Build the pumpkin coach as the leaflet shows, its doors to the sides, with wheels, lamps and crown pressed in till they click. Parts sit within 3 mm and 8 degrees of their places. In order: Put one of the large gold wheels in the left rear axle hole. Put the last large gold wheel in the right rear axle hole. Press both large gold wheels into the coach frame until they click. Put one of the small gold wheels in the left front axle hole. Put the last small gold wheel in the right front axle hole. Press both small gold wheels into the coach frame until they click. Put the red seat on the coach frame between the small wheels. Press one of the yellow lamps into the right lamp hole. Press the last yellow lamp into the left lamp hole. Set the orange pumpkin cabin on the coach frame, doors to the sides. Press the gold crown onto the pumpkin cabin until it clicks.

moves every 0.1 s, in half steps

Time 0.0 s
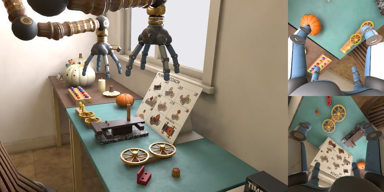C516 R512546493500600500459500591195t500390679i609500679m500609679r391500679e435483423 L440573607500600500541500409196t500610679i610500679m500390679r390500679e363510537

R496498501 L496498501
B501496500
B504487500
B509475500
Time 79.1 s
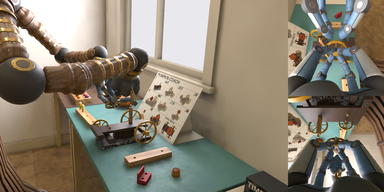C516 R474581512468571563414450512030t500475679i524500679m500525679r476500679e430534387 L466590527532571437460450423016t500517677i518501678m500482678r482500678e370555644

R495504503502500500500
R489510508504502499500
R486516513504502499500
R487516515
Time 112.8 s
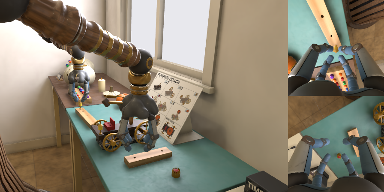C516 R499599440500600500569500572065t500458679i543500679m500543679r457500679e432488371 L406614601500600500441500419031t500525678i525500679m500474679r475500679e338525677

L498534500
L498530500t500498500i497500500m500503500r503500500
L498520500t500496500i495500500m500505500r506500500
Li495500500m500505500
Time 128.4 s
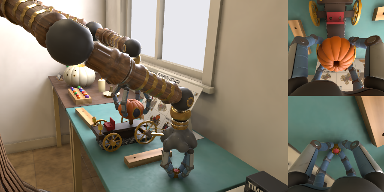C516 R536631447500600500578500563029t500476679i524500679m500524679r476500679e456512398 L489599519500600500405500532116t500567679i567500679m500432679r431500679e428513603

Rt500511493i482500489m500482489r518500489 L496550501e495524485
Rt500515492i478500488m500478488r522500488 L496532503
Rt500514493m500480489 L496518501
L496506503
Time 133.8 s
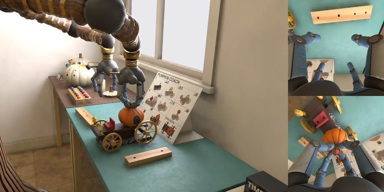C516 R489591519501600500578499563023t500479676i521500677m500522677r478500676e475494419 L452594585500600500405500532136t500578679i577500679m499422679r422501679e385513664

R498528500
R498526500498498502500
R498516500e504502507
R498504498e503496505
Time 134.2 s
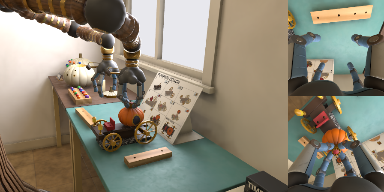C516 R489591519500600500577500563023t500479676i522500677m500522677r479501676e475494420 L452595585500600500405500532136t500578679i577500679m499422679r422501679e385513664

R498498498e503496504
R496492499
R496490501
hold
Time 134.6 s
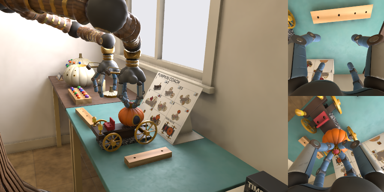C516 R489591519500600500577500563023t500479676i522500677m500522677r479501677e475493420 L452595585500600500405500532136t500578679i577500679m499422679r422501679e385513664

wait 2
R498494500t500526483i462500472m499462472r538499472
Rt500509496i485500493m500485493r514500493
Rt500499500i500500501m500500501r500500501
Ri501500500m500501500r499500500
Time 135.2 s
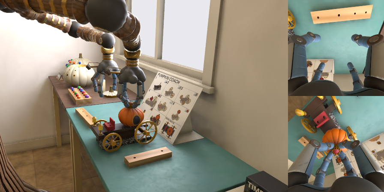C516 R489591519500600500577500563028t500476677i524499679m501523678r477501678e475493420 L452594585500600500405500532136t500578679i577500679m499422679r422501679e385513664

Rt500499499i501500499m500501499r499500499
R496496499t500499499i501500499m500501499r499500499
R498480498t500495500i505500499m500506499r495500499
R500460492t500493501i508501500m500508500r492500500
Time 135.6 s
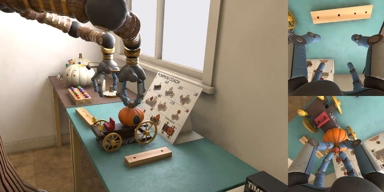C516 R489589519500600500577500563032t500474676i526500678m501526678r475501677e475492419 L452595585500600500405500532136t500578679i577500679m499422679r422501679e385513664

R509448463t500494502m499507501r493500501
R517448435i504500501e476462446
R525458413t500498501e466462434
R529470402e456472425
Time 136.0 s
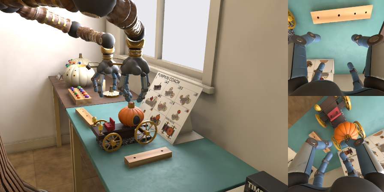C516 R494578503500600500577500563045t500468678i533500678m500533678r468501678e470484407 L452594585500600500405500532136t500578679i577500679m499422679r422501679e385513664

R532484397e453484430
R530494398e452492436
R527498406e456492446
R523498422e465492460
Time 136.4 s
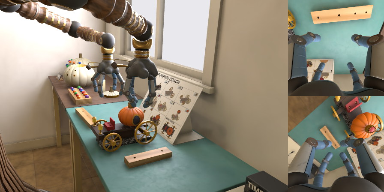C516 R501577482500600500577500564046t500467679i533500678m500533678r468501678e458481392 L452595585500600500405500532136t500578679i577500679m499422679r422501679e385513664

R511498457e484496483
R502498489e500500500
Re508500509
hold
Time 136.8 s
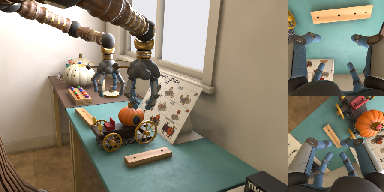C516 R502577478500600500577500564046t500467679i533500678m500533678r468501678e455480389 L452595585500600500405500532136t500578679i577500679m499422679r422501679e385513664

hold
hold
hold
hold
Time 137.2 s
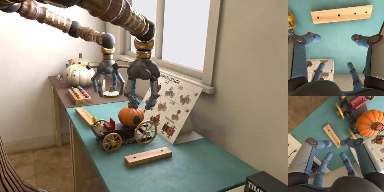C516 R502577478500600500577500563046t500467679i533500678m500533678r468501678e455479389 L452595585500600500405500532136t500578679i577500679m499422679r422501679e385513664

hold
hold
hold
hold
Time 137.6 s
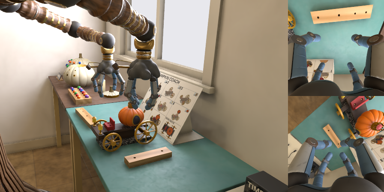C516 R502577478500600500577501563046t500467679i533500678m500533678r468501678e455479389 L452595585500600500405500532136t500578679i577500679m499422679r422501679e385513664

hold
hold
hold
hold
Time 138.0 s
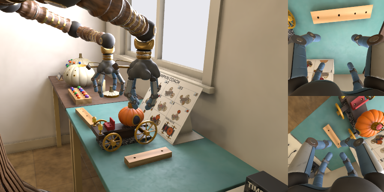C516 R502577478500600500577501563046t500467679i533500678m500533678r468501678e455479389 L452595585500600500405500532136t500578679i577500679m499422679r422501679e385513664

done
